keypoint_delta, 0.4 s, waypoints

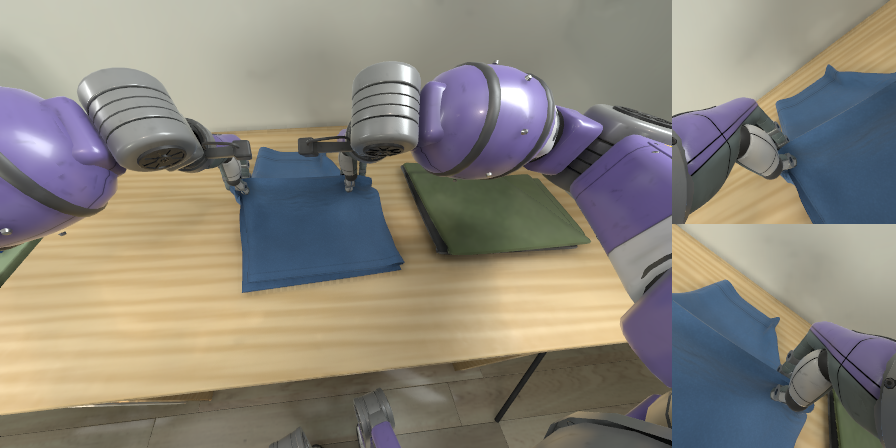R 24 297 345, 0 100 8, -9 -8 99, 3, tips 16 30 124, 22 48 125, 7 48 125, -12 47 122. L -180 296 326, -1 100 8, 9 8 -99, 0, tips 19 -40 124, 21 -56 126, 5 -53 125, -13 -49 122. Base. Head -22 52. Camera 376, 0 79 62, 100 0 0

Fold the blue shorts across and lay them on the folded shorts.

R501492500499500505499500496t504534485i496480489m498490494r500499500 L500492500499500503500500494t501469484i498522489m500509495r500501499
